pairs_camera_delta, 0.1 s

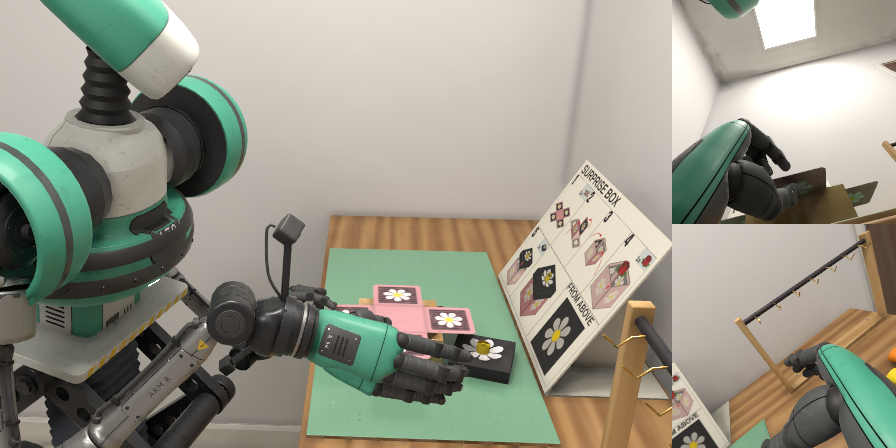R 97 135 796, 68 15 72, 68 26 -69, 96, tips 15 -12 123, 21 106 124, 4 106 125, -13 107 122, -28 104 102. L -10 156 1195, 88 5 -47, 7 97 24, 8, tips 15 -31 124, 15 -63 126, 6 -44 73, -10 -41 66, -22 -39 59. Camera 654, 1 -93 -37

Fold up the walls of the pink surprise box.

R: position x=+0 y=+0 z=+0 | L: position x=-10 y=-2 z=+0 rotation rx=+3.7 ry=-0.5 rz=+3.9 grip=+1 thumb thumb_x=+0 thumb_y=+0 thumb_z=+0 index index_x=+0 index_y=+0 index_z=-1 middle middle_x=+0 middle_y=+0 middle_z=+0 ring ring_x=+0 ring_y=+1 ring_z=+0 little little_x=+0 little_y=+0 little_z=+0
